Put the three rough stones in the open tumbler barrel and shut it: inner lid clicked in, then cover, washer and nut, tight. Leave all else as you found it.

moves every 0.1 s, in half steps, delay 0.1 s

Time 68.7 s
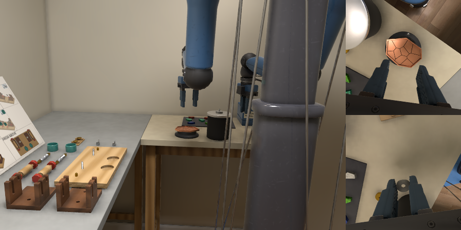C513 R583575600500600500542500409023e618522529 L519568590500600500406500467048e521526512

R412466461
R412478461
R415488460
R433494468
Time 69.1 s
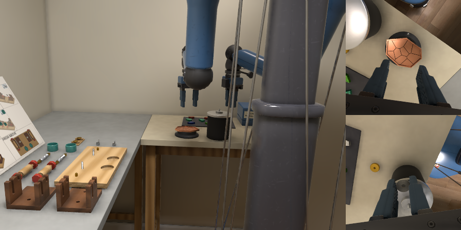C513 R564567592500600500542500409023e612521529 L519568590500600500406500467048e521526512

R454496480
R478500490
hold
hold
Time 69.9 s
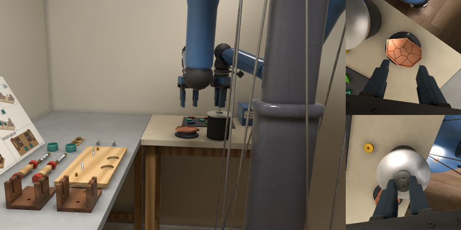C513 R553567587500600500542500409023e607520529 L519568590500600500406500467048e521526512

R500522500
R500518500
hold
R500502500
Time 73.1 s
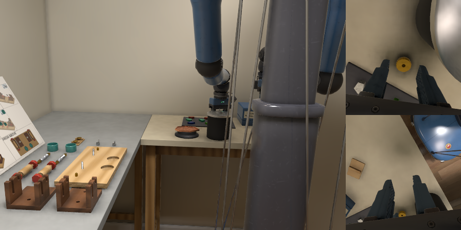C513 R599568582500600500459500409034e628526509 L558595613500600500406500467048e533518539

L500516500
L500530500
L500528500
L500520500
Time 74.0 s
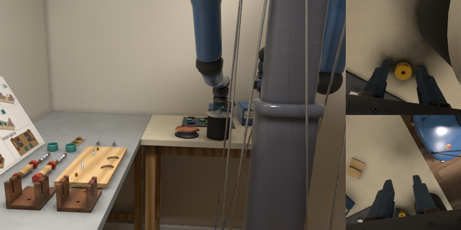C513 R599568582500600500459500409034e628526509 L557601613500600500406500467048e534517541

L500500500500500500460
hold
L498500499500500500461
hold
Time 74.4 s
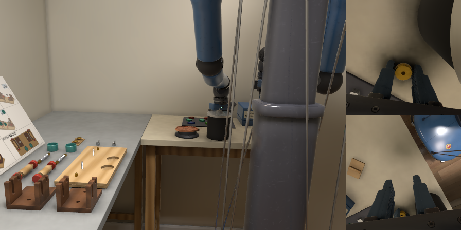C513 R599568582500600500459500409034e628526509 L558601613500600500406500467028e534517541

L500498500
hold
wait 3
L500482500500492500500
L500464500500482500500
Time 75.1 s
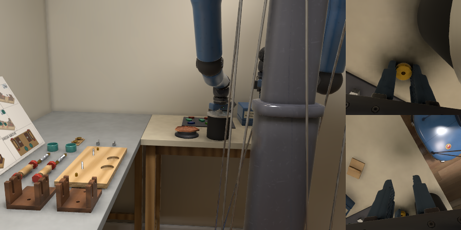C513 R599568582500600500459500409034e628526509 L557601613500600500406500467027e534517541

L501454498500474500500
L501448498500466500500
L500446500500464500500
L498448499500464500500
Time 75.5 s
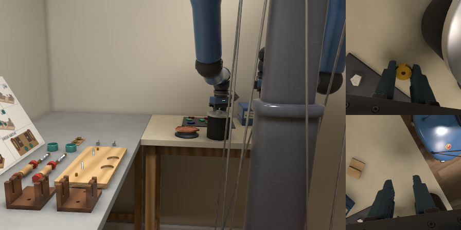C513 R599568582500600500459500409034e628526509 L558591613500600500414500449027e533518538

L499448497500462500500
L501448494500462500500
L499450487500464500500
L496452481500464500500
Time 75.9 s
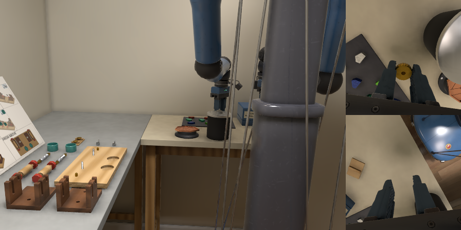C513 R599568582500600500459500409034e628526509 L557580612500600500432500426027e533519536

L495458472500462500500
L496464465500462500500
L492470459498464499500
L492476455498464499500
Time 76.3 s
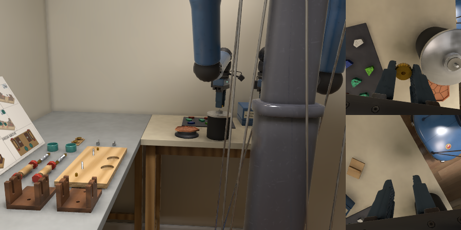C513 R599568582500600500459500409034e628526509 L557570606500600501456501410027e531521530

L491484452499462502500
L491488450499462502500
L492492448500464500500
L493496451500466500500
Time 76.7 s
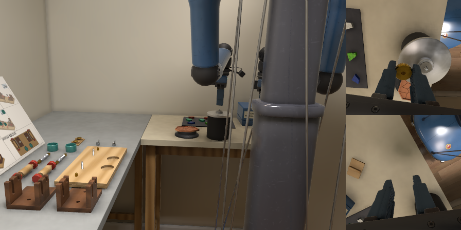C513 R599568582500600500459500409034e628526509 L554566596500600500484500401027e528524522

L493498462498472499500
L496500474498482499500
L499500488500490500500
L500500496
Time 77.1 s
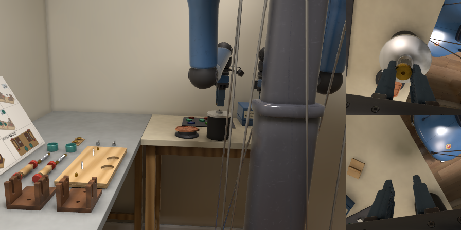C513 R599568582500600500459500409034e628526509 L553565587500600500505500400027e526525514

hold
hold
L500508500
L500518500
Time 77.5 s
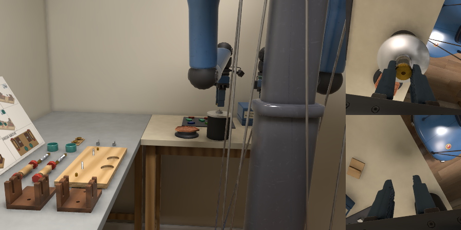C513 R599568582500600500459500409034e628526509 L553566586500600500507500400027e526525514

L500520500
L500514500
L500506500
hold
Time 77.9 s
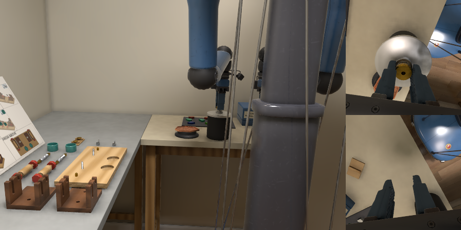C513 R599568582500600500459500409034e628526509 L553569586500600500506500400027e526526513

hold
L500504500500546500500
L500504500500592500500
L500504500500606500500
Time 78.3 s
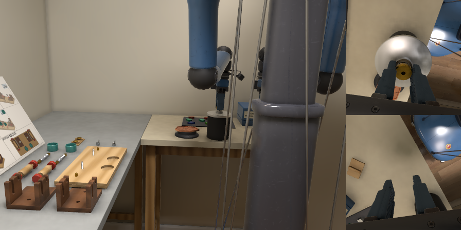C513 R599568582500600500459500409034e628526509 L553569586500600500492500400027e526525513

L500504500500608500500
L500504500500608500500
L500502500500608500500
L500502500500608500500
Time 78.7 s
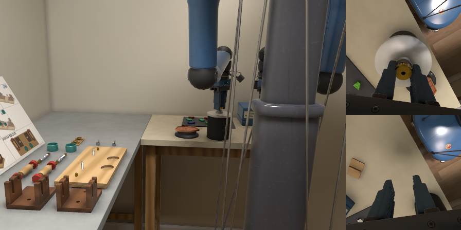C513 R599568582500600500459500409034e628526509 L553569586500600500422500437027e526526513

L500502500500608500500
L500502500500608500500
L500502500500608500500
L500502500500608500500
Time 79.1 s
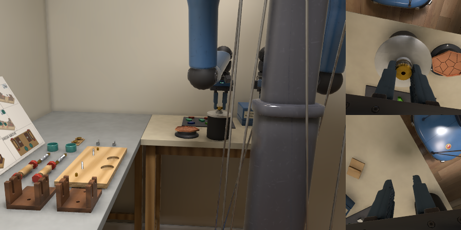C513 R599568582500600500459500409034e628526509 L553569586500600500401500514027e525526513

L500502500500608500500
L500502500500608500500
L500502500500606500500
L500502500500608500500
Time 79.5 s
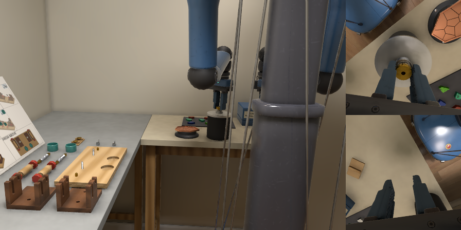C513 R599568582500600500459500409034e628526509 L553569586500600500443500582027e525526513

L500502500500608500500
L500502500500608500500
L500502500500608500500
L500502500500608500500
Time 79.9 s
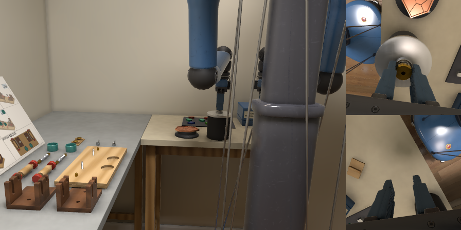C513 R599568582500600500459500409034e628526509 L553569586500600500520500598027e525526513

L500502500500608500500
L500502500500608500500
L500502500500608500500
L500502500500608500500
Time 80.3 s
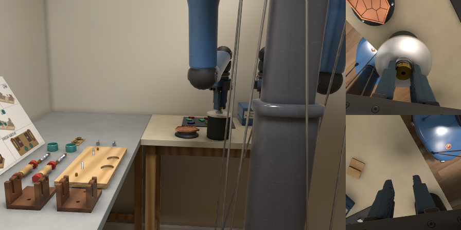C513 R599568582500600500459500409034e628526509 L553569586500600500585500552027e525526513

L500502500500600500500
L500502500500562500500
L500502500500522500500
hold
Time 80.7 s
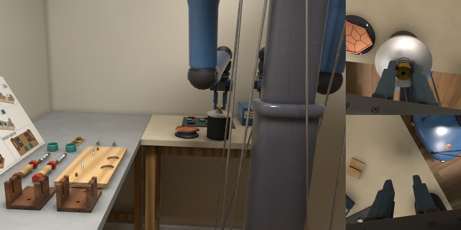C513 R599568582500600500459500409034e628526509 L553569586500600500599500488027e525526513

hold
L500500500
L500500500500500500510
L500500500500500500508
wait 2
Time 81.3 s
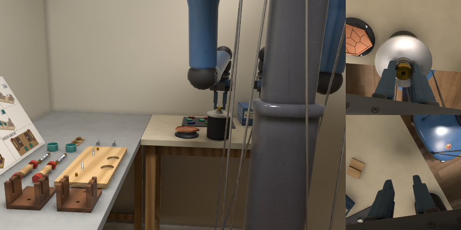C513 R599568582500600500459500409034e628526509 L553569586500600500599500486028e525526513

R498500499498500499466 L500498500500494500500
R494500499495506502500 L500498500500454500500
R487500501489512506500 L500500500500412500500
R480502500482518512500 L500500500500396500500
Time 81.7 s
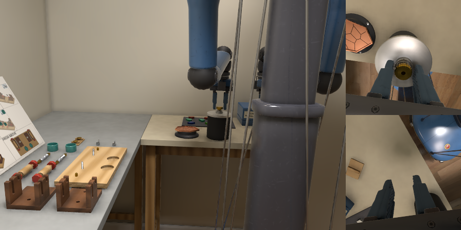C513 R598568582499600498457498410034e628526510 L553569586500600500600500501035e525526513

R474502499478522514500 L500500500500392500500
R472500503480524515500 L500500500500392500500
R471500502480524515500 L500500500500392500500
R471500500479524517500 L500498500500392500500
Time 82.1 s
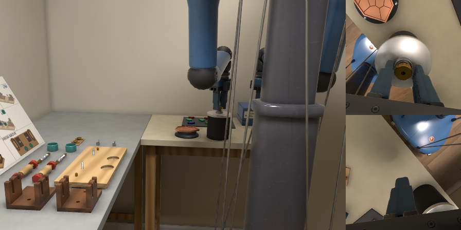C513 R593568582488598485445481419000e626525517 L553570586500600500567500574035e525526513

R471500500481524518500 L500498500500392500500
R471500502481524518500 L500500500500392500500
R470498504482524521500 L501500498500390500500
R472498505484522521500 L501500498500390500500
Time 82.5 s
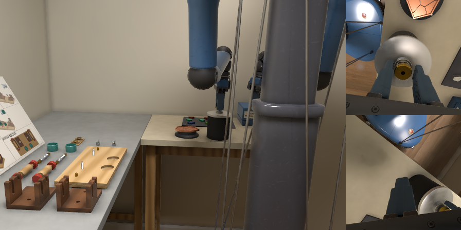C513 R587569583471592474435461435000e625525522 L553569587500600500491500600035e525526513

R472500503484522521500 L500500500500392500500
R470500504484524521500 L500500500500392500500
R470500504486524522500 L500498500500392500500
R470500504488524523500 L500498500500392500500
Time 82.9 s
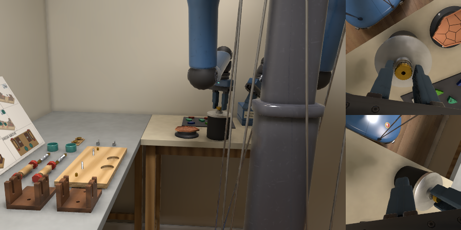C513 R580568584452582469433443453000e625524524 L553570586500600500420500560035e525526513

R471500502488524523500 L500500500500392500500
R472500503488524523500 L500500500500390500500
R472500503489524524500 L500500500500390500500
R471502502491524525500 L500500500501392498500
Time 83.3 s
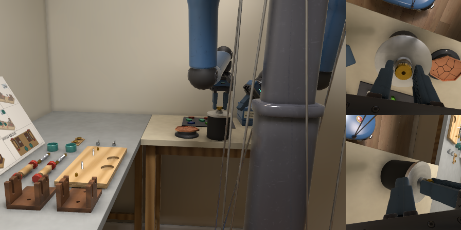C513 R573569585433569473437428472000e627525522 L553569586499600500402499480035e526526513

R472502503491524525500 L500500500501392498500
R474502504494522524500 L501500498500392500500
R477502503495520522500 L501498498500392500500
R484504502496516518500 L500498500500392500500
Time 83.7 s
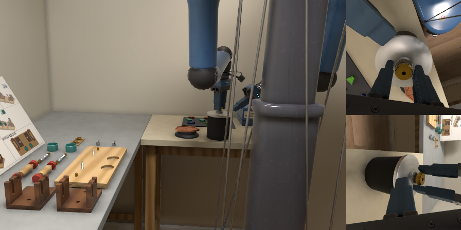C513 R567569586417553482448415487000e628525518 L553570586500600500449500414035e525526513

R490504502497512512500 L500500500500392500500
R493502501499508508500 L500500500500392500500
R493502501499508508500 L500500500500392500500
R494504499499508508500 L500500500500390500500
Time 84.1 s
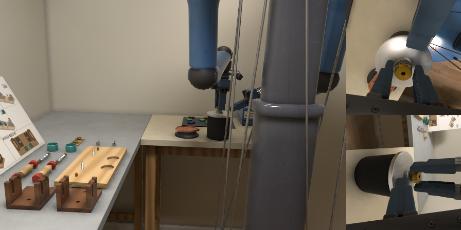C513 R564570586411544489456410494000e628526515 L553569586500600500529500404035e526526513

R496504500499506506500 L500500500500398500500
R497504501499506506500 L500498500500438500500
R497504501499506508500 L500498500500480500500
R497504501499506508500
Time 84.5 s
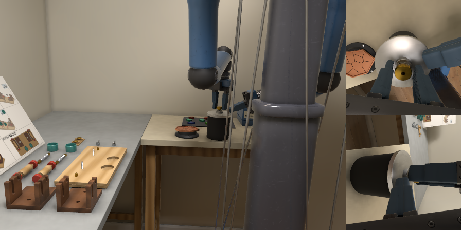C513 R563571586408539494461408497000e628526514 L553569586500600500583500444035e526525513

R499504502499506506500
R500510500
R500514500502502501500
R500514500
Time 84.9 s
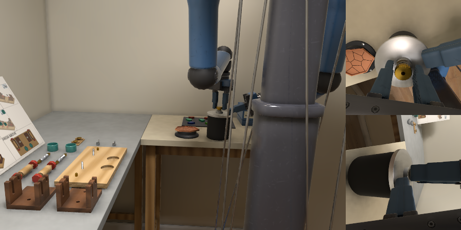C513 R563572587406534497466406499000e628526513 L553569586500600500584500445035e526525513

hold
hold
hold
hold
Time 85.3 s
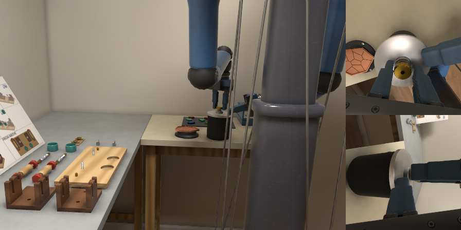C513 R563572587406533498467406498000e628526514 L553569586500600500584500445035e526525513

hold
L498500504
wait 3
L499506502
L499508502500500500465
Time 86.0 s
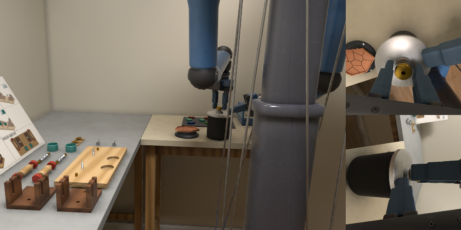C513 R563572587405533498467405499000e628526514 L553569586500600500584500445035e526525513

L499506502
hold
hold
hold
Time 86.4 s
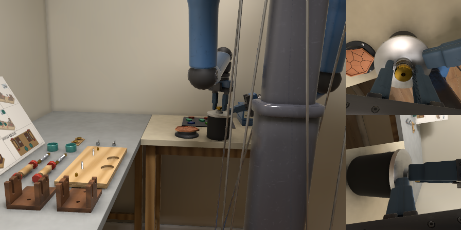C513 R563572587405533498467405499000e628526514 L553570586500600500584500445030e526526513

hold
L501500503500506500500
L501500503500546500500
L499500502500588500500
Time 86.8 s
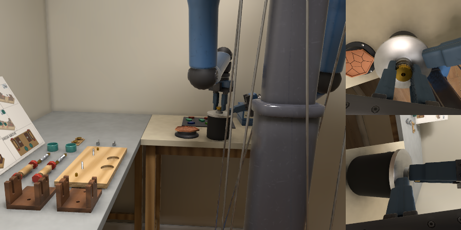C513 R563572587405533498467405499000e628526514 L553570586500600500580500440027e526526513

L499500502500604500500
L501500503500608500500
L501500503500610500500
L499500502500610500500
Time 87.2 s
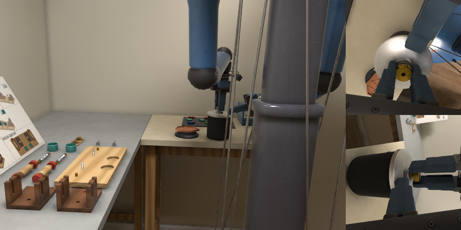C513 R563572587405533498467405499000e628526514 L553570586500600500512500401027e525526513

L499500502500608500500
L501500503500608500500
L501500503500608500500
L499500502500608500500
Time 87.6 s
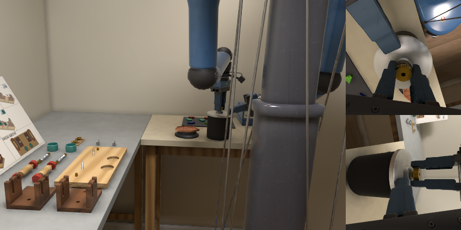C513 R563572587405533498467405499000e628526514 L553570586500600500435500424027e525526513

L499500502500608500500
L499500502500608500500
L501500503500610500500
L501500503500610500500
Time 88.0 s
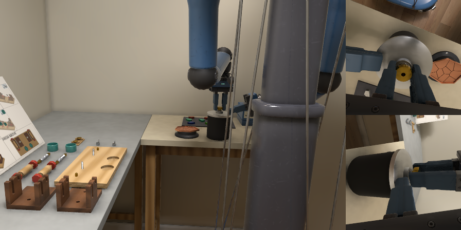C513 R563572587405533498467405499000e628526514 L553571586500600500400500497027e525526513

L499500502500608500500
L499500502500608500500
L499500502500608500500
L499500502500608500500
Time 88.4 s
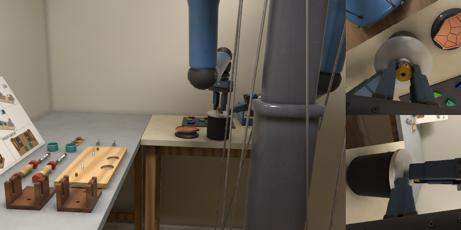C513 R563572587405533498467405499000e628526514 L553571586500600500431500572027e525526513

L499500502500608500500
L499500502500610500500
L499500502500610500500
L501500503500608500500
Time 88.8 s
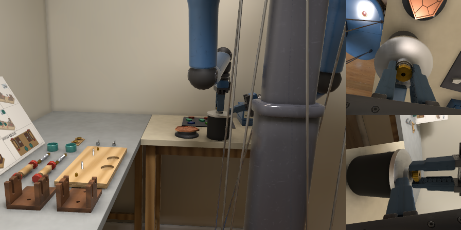C513 R563572587405533498467405499000e628526514 L553571586500600500508500600027e525526513

L501498503500608500500
L499498502500608500500
L499498502500608500500
L499498502500610500500
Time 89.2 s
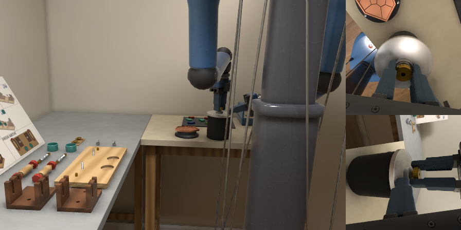C513 R563572587405533498467405499000e628526514 L553571586500600500579500562027e525526513

L499498502500610500500
L499498502500600500500
L499498502500562500500
L501498503500522500500
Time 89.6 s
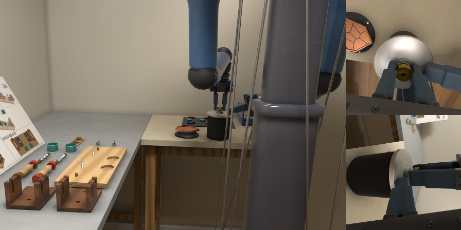C513 R563572587405533498467405499000e628526514 L553571586500600500600500490027e525526513

hold
hold
L499498502500500500510
L499498502500500500508
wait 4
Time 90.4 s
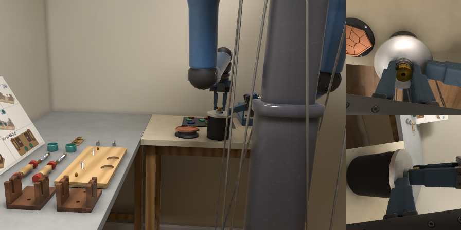C513 R563572587405533498467405499000e628526514 L553571586500600500599500486027e525526513

hold
hold
L499502502500474500500
L499502502500430500500
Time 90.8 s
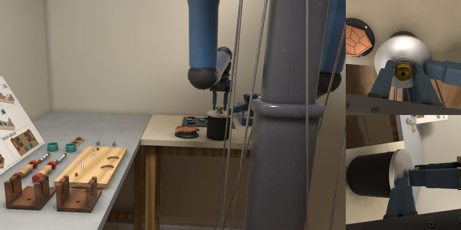C513 R563572587406533498467405499000e628526514 L553570586500600500599500489035e526525513

L499502502500402500500
L499502502500394500500
L501500503500390500500
L501500503500390500500
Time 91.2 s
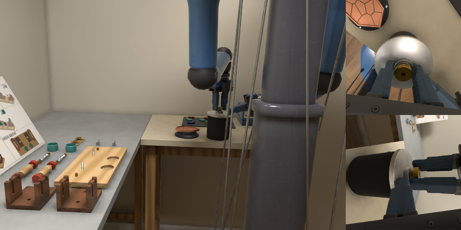C513 R563572587405533498467405499000e628526514 L553570586500600500581500558035e525526513

L499500502500392500500
L499502502500392500500
L499502502500392500500
L499500502498392499500
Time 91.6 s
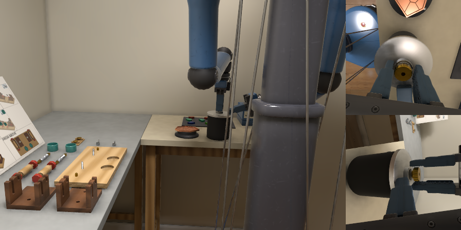C513 R563572587405533498467405499000e628526514 L553570586500600500511500599035e525526513

L499500502498392499500
L499500502500392500500
L499500502500392500500
L501502503500390500500
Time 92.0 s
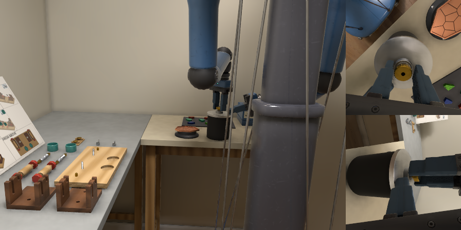C513 R563572587405533498467405499000e628526514 L553570586500600500434500575035e526526513

L501502503500390500500
L499500502500392500500
L499500502500392500500
L499500502500392500500
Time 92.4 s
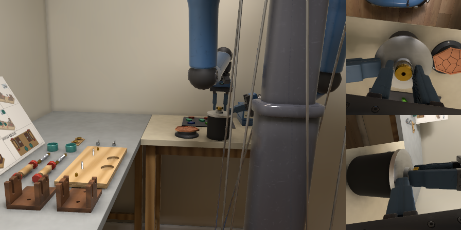C513 R563572587405533498467405499000e628526514 L553570586500600500400500501035e526526513

L499500502500392500500
L499500502500392500500
L499502502500392500500
L501502503500392500500
